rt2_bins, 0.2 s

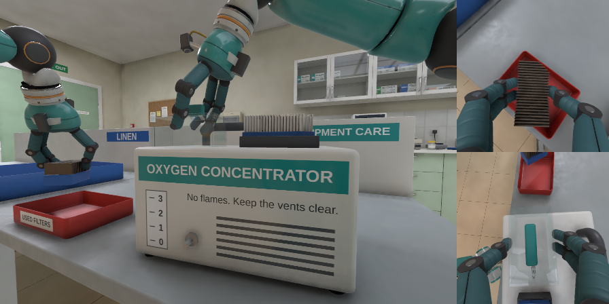R 537 -31 1012, 22 40 -89, 87 -49 0, 62, tips 0 -41 146, 12 38 147, -12 38 147. L 712 237 928, 47 -1 -88, -2 -100 0, 44, tips 0 31 145, 12 -30 146, -12 -30 146. Base. Head -12 3. Camera 185 -19 978, 98 -21 -5, -21 -98 0

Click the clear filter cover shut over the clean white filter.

0 128 128 128 128 128 128 163 128 142 122 128 116 124 128 116 124 128 128 128 128 128 128 196 128 128 128 128 128 128 128 128 128 128 128 128 128 128
